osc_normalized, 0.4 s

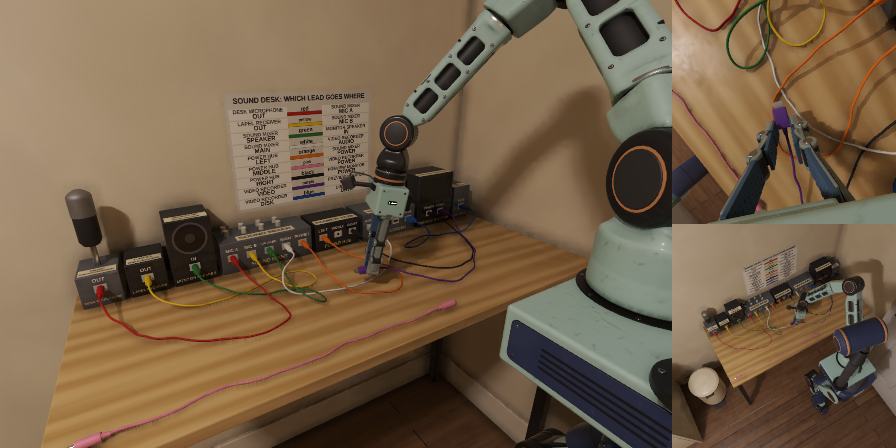R 464 117 67, 6 17 -98, 94 -34 0, 19. Base. Camera -136 512 437, 83 -43 -36, -46 -89 -2

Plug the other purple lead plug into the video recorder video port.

[0.053, -0.336, 0.105, 0.003, 0.003, -0.418, 0.87, 0.000, 0.000, 0.000]
